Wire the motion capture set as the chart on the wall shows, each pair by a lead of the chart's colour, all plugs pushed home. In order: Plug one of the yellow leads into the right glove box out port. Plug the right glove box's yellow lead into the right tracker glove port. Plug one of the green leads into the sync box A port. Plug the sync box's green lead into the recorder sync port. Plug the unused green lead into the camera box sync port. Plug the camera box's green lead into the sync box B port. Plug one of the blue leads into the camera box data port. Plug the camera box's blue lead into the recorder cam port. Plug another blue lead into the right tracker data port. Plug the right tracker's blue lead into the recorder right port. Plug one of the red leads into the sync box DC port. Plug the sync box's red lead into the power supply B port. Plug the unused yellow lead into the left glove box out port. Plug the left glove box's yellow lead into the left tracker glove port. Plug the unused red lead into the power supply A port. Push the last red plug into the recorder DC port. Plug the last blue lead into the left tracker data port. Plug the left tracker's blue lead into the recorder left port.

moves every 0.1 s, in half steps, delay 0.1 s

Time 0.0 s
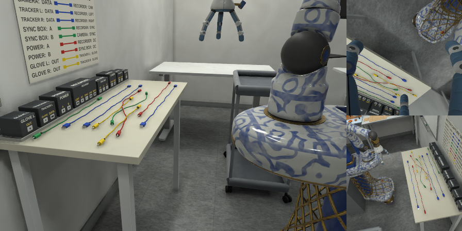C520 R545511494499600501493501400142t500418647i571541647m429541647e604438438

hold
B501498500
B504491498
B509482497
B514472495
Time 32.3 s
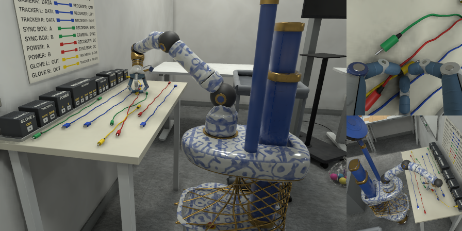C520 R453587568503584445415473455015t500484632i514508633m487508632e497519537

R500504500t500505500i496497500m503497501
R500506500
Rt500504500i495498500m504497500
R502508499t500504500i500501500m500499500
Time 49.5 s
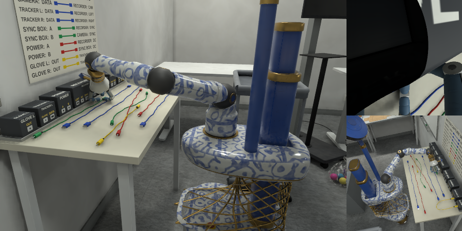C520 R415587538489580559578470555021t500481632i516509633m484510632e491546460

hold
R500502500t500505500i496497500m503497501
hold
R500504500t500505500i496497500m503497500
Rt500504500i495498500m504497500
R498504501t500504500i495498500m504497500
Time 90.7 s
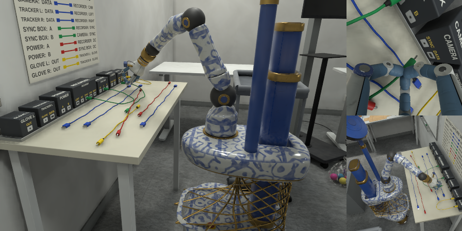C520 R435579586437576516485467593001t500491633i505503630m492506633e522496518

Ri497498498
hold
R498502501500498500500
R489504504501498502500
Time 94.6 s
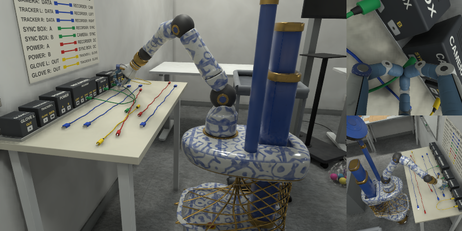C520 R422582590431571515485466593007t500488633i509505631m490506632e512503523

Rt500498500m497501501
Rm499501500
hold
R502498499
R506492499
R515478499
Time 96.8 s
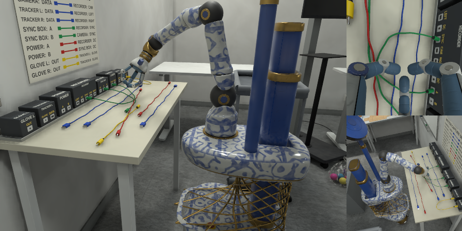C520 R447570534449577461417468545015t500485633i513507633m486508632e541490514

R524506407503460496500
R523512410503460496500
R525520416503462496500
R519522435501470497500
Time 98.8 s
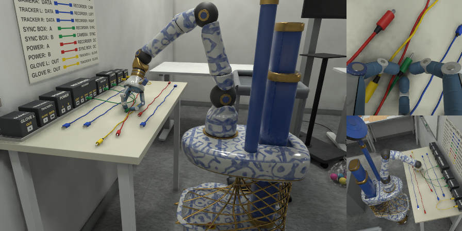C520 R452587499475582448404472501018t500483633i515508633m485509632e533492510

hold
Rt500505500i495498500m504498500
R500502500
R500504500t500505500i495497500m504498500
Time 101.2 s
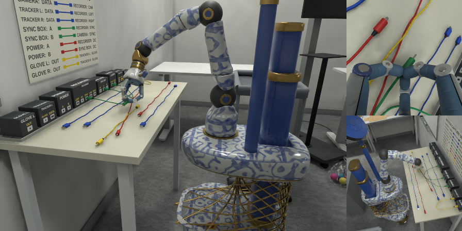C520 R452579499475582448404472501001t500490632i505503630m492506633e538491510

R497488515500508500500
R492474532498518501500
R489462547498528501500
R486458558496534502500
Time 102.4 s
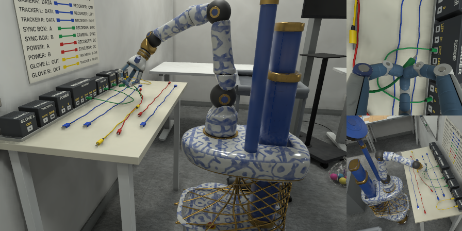C520 R445566529446578468423470557001t500490633i505503630m491506633e546489513

R485502565500538504500t500507495m509494493
R485504565500540504500i494496496
R485506565500540504500
R485510565500540504500
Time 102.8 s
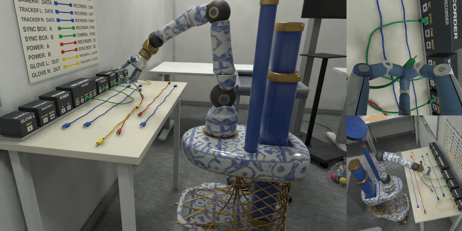C520 R441567544438576484442469576001t500490633i505503630m491506633e546489513

R482516567502540504500
R479524566502540504500
R476536564502538504500
R475546562502536504500e443512499
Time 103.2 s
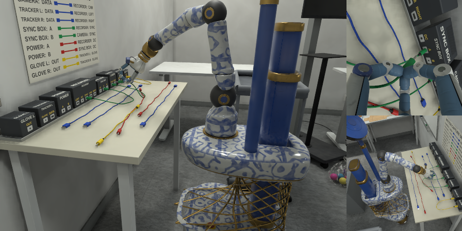C520 R438570558434575503467468589001t500490633i505503630m491506633e541490514

R478542551502530504500
R483532535501520502500
R490516519501512502500
R497506506t500506496i495497497m508495494
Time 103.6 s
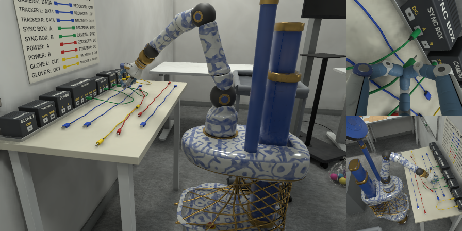C520 R433578569435574517487467593001t500490633i505503630m491506633e531492514

Rt500505497i497498498m507495495
hold
R497500499
R486500503501496502500
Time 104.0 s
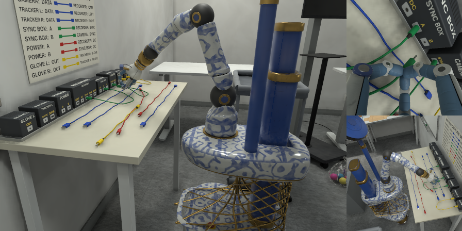C520 R433579570435573518489467594001t500490633i505503630m491506633e530493515

R472502506501492502500
R466506509501490502500
R466506509501492502500
R471504509501494502500
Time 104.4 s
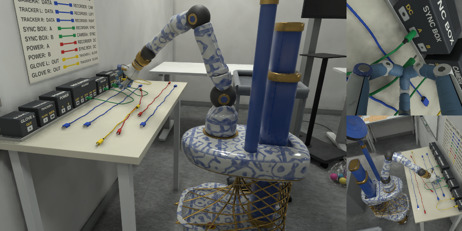C520 R427580571433573515484466593001t500490633i505503630m492506633e524495517

R474504507
R481502508501498502500
R486504508
R489504506
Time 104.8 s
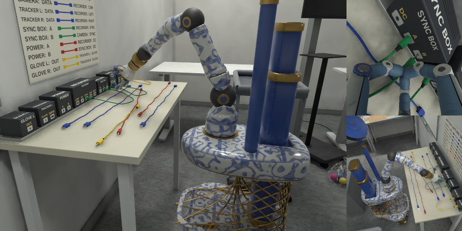C520 R422581573432572514482465592001t500490633i505503630m492506633e520497518

R490504503
R492502502
R494500501
R492498502
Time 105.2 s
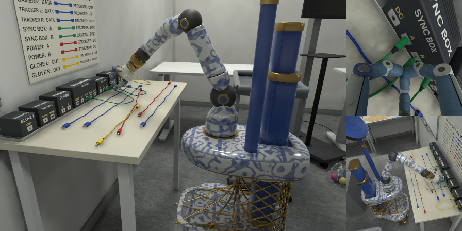C520 R421582574432572514482465592001t500490633i505503630m491506633e519498518

R489498501t500507496i495497497m508495494
R487498501499500503500t500507495i494497496m509494493
R487498501t500508495i494496496
R485500501
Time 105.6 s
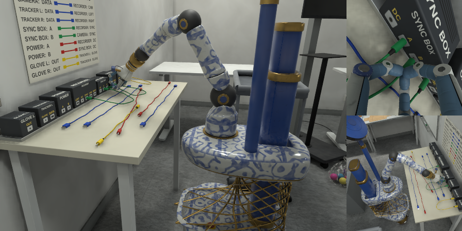C520 R420581574432572514483465592001t500490633i505503630m491506633e518498519

R483500502
R481500503
R485500501
R486500503
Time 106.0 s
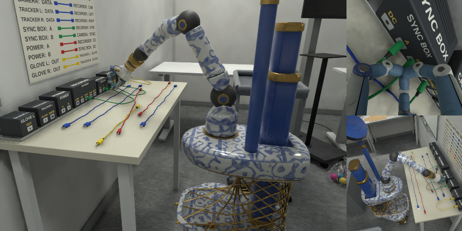C520 R418581574432572514483466592001t500490633i504502630m491505633e517499519

R488500502
R492500502
R497500499
R504500498
R508500498
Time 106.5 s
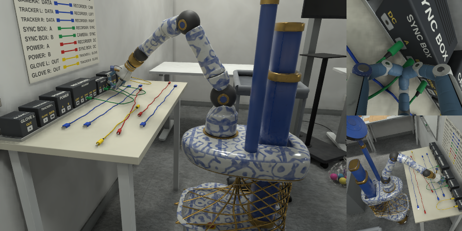C520 R418581574431571514483466592001t500490633i504502630m491505633e517499519

hold
hold
R504500500t500508494i493496495m510493492
hold
hold
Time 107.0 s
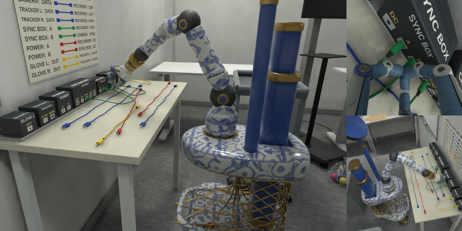C520 R419581574431571514483465592001t500491633i504503631m492506634e518498519

Rt500504496i498498497m506495494
Rt500496498i506503500m498500497
Rt500491500i511506502m493503499
Rt500490500i511506502m491504499
Rt500491501m493504501
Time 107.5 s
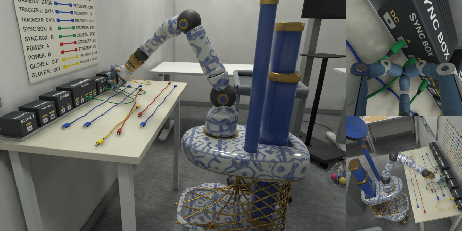C520 R419581574431571514483465592011t500486632i511506631m489507632e518498519

Rt500493501m496502501
Rt500495501m499500501
hold
R502498499
R505492497
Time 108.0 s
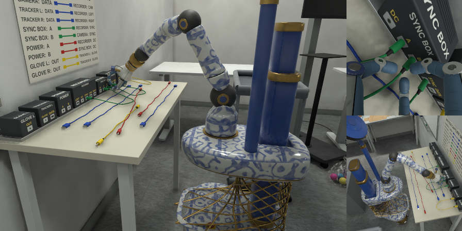C520 R419581574431571514483465592023t500479632i516509632m483510633e518498519

R516478496
R527464495500502500500t500499500
R536458494500512500500t500501500
R541464496499524498500t500503500
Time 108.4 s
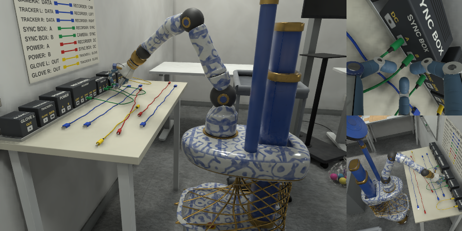C520 R423576573431571515484465592024t500478633i516509632m483509633e524495516

R536476503499532498500t500503500
R525488512500536496500
R512496518500538496500
R509500520498540496500
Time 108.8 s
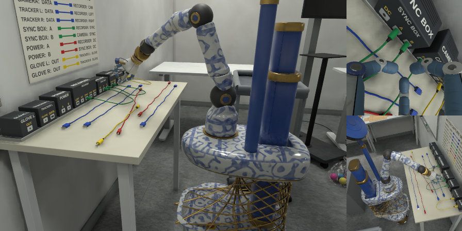C520 R429571574436572527502466594022t500481633i516509632m484509633e529493512

R508502523498540496500
R506502524498540496500
R504504523498538496500
R504504523498538496500e436540442
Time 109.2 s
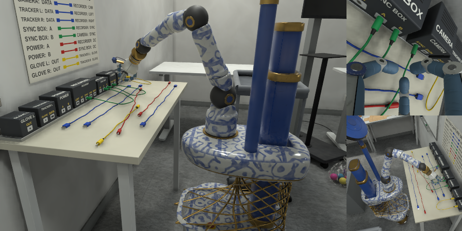C520 R432572580449574543530468590022t500481633i516509632m484509633e519497500

R508504523498538496500e435544444
R507504521498538496500e440546453
R508506523498538496500
R507508521498538496500
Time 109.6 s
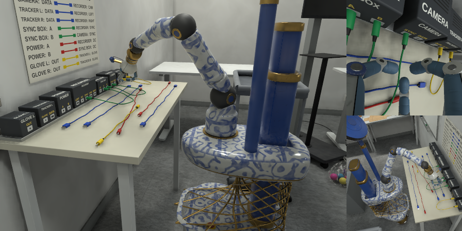C520 R433572584461576552549469581022t500481633i516509632m484509633e510504492

R509508520499538498500
R512508521499538498500
R512508521497538499500
R512508521497538499500
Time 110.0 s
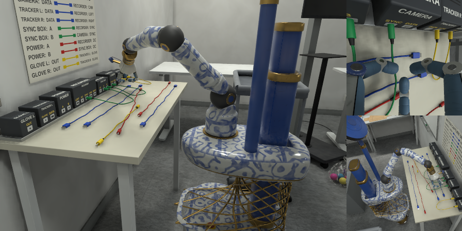C520 R435574588478577559569469566022t500481633i516509632m484509633e499514488

R511508519497538499500
R511510519497538499500
R509510520497536499500
R507510521497538499500
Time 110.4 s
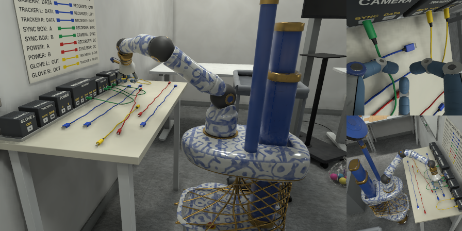C520 R438576593497579561585470543022t500481633i516509632m484509633e488526490

R500508521497536499500
R494510522497534499500
R493508517498528501500
R495506512498520501500
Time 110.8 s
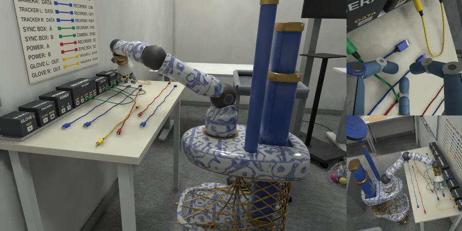C520 R439578597511580559593471523022t500481633i516509632m484509633e483532497

hold
hold
R500500500
hold
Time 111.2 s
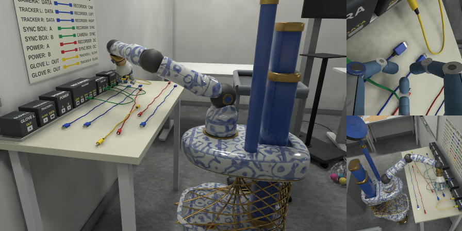C520 R438579598516581557595471515022t500481633i516509632m484509633e481535501

R499500503500502500500
R492508511500506500500
R486516521500510500500
R482524530500512500500
R484528529501512502500
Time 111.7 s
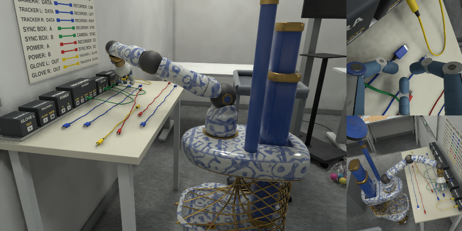C520 R437581601518581556595471511022t500481633i516509632m484509633e479538505

R489528522499508503500
R497524511
R500514504500500500500
hold
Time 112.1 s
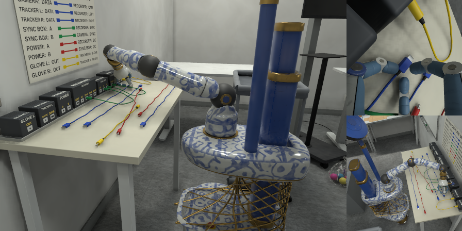C520 R435587605521581555596472505022t500481633i516509632m484509633e477543512

R500500500500500500500
hold
Rt500502500i498499500m503498500
Rt500505500i496498500m505497500
R500502500
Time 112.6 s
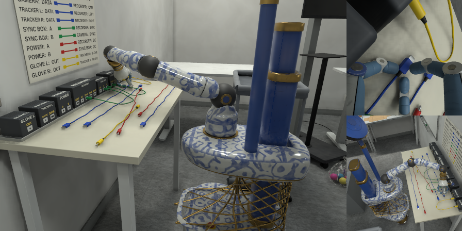C520 R435587605521581555596472505018t500483633i515509632m486508633e477543512

Rt500505500i496498500m505497500
R500504500t500504500i496498500m505497500
Rt500504500i496498500m505497500
R500504500t500499500i496498500m499500499
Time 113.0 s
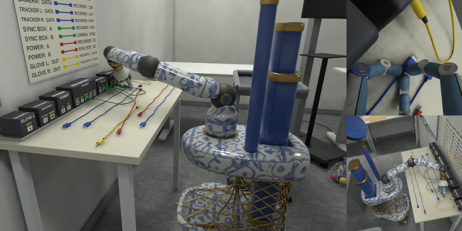C520 R435588605521581555596472505008t500488633i511506632m491506633e477543512

Ri496497500
Ri496497500
Rt500502499i498499498m503497499
Rt500505498i496498497m506496498
R500496500
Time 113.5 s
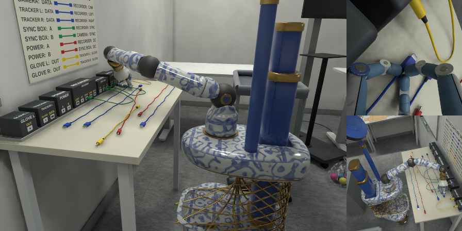C520 R435588605521581555596472505007t500487633i508505633m490506632e477543512

R500488500m505496497
R500478500t500504498i497498498m506495496
R500474500t500505497i496498497m507495495
R500466500
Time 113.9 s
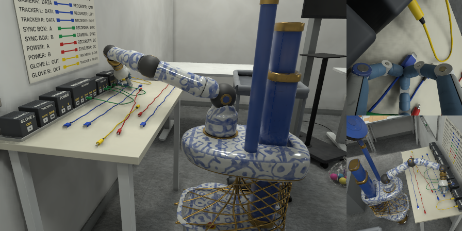C520 R434586605521581555596472505002t500489632i506503631m492505633e477542512

R501464502
R501474502
hold
hold
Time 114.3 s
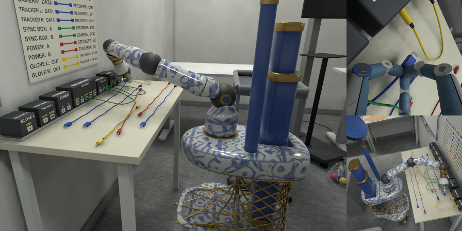C520 R434579605521581555596472505001t500490632i506503630m493505633e478540514

hold
R504496498500492500500
R508492493500482500500
R513486491500472500500
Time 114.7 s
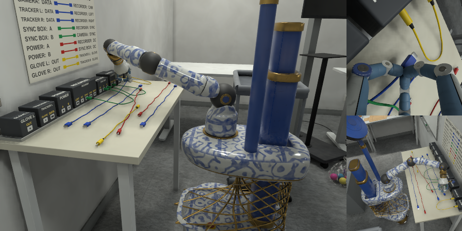C520 R435579605518581556595472511001t500490632i506503630m493505633e479538511

R515486490500464500500e521460443
R513486491501460502500
R509490491503460501500
R506494490500460500500
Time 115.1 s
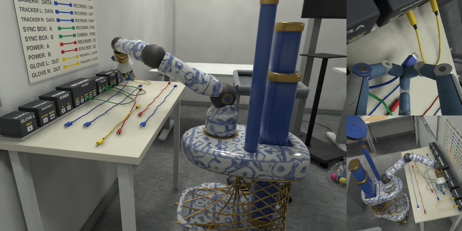C520 R437576603504581559590472533001t500490632i506503630m493505633e483531503

R504494491500460500500
R505496493501460502500t500506497i495498497m508495494
R505498493501460502500t500506496i495497496m509494493
R504498491500460500500t500507496i494497496
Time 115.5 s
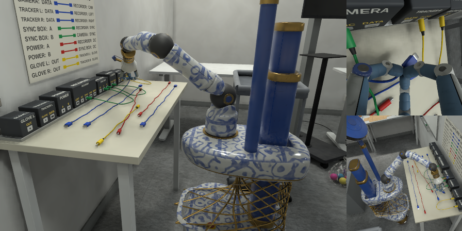C520 R437575602486580558577472557001t500490632i506503630m493505633e491520498

R504498491500460500500m510493492
R504498491501460502500
R505500493499460503500
R503500494498460501500
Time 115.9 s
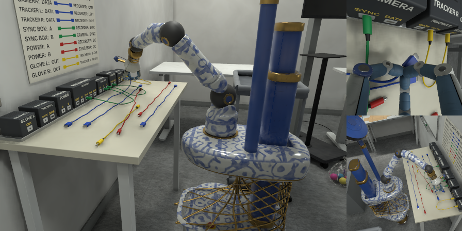C520 R438575599470580553558471576001t500490633i506503630m493505633e501509501

R503502494500460500500
R502502492501458502500
R501502493499458503500
R502502495498460501500
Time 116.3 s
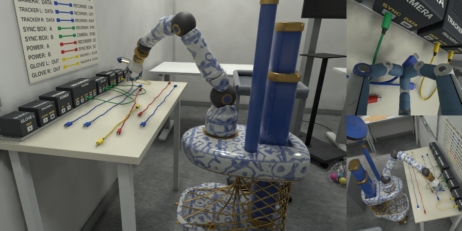C520 R438576598456579542533471590001t500490633i506503630m493505633e512501509

R499506494498460501500
R498510492499460503500
R497512495499462503500
R495510496498468501500
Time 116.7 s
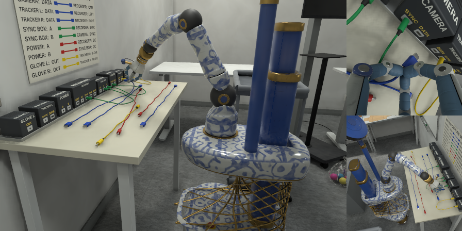C520 R437578596444579526505472596001t500490633i506503630m493505633e520497521

R496508497498476501500
R499504498t500506496i494497497m509494494
R500502500500496500500t500505497i496498498m507495495
hold
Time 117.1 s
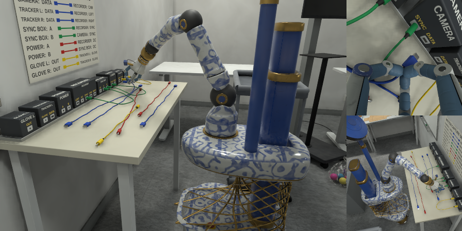C520 R437579595442579519494472596001t500490633i506503631m493505633e520498524

Ri495498497m508495494
hold
R489502504498496501500
R475504509498490501500
R467506511498488501500
